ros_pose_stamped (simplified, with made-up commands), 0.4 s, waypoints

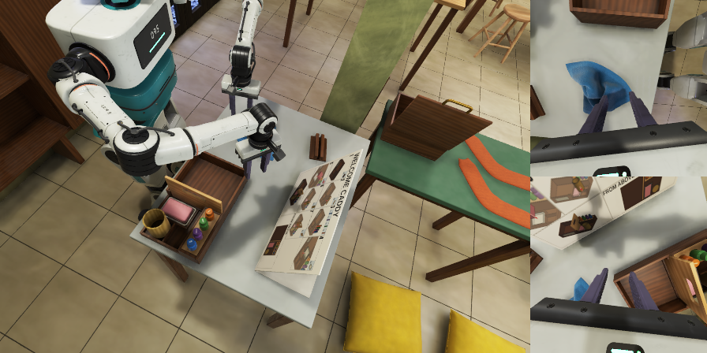R 525 -196 142, 0 0 -100, -73 -69 0, 50. L 402 53 113, 3 0 -100, -100 -5 -3, 50. Base. Camera 599 -685 935, -4 52 -86, 96 24 10
right_pose: {position: {x: 0.5248, y: -0.1957, z: 0.1418}, orientation: {x: -0.918, y: 0.396, z: 0.000, w: 0.002}}
right_gripper: {position: 0.0496}
left_pose: {position: {x: 0.4022, y: 0.0526, z: 0.1127}, orientation: {x: -0.726, y: 0.688, z: -0.010, w: 0.010}}
left_gripper: {position: 0.0496}
base: {forward: 0.0000, left: 0.0000, turn_left: 0.000}

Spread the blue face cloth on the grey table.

right_pose: {position: {x: 0.5411, y: -0.0910, z: 0.1058}, orientation: {x: -0.994, y: 0.105, z: 0.000, w: 0.014}}
left_pose: {position: {x: 0.3728, y: 0.0811, z: 0.0868}, orientation: {x: -0.839, y: 0.544, z: -0.011, w: 0.012}}
